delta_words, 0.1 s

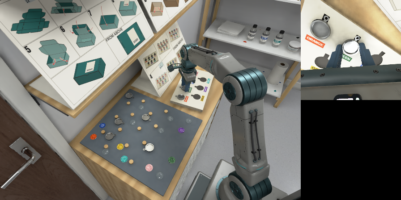R 161 730 715, 0 100 0, -25 0 97, 36. Base. Camera 763, -3 76 65, 100 4 0

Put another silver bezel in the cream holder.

R right 0 open 15 B500500500
